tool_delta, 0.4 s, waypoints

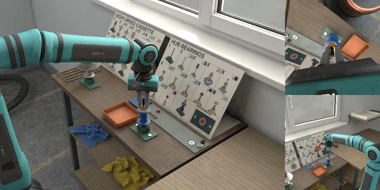R 2 732 1074, 0 100 0, -99 0 14, 17. Camera 873, 0 54 84, 100 0 0

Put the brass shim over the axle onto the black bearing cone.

R500500502500500500512
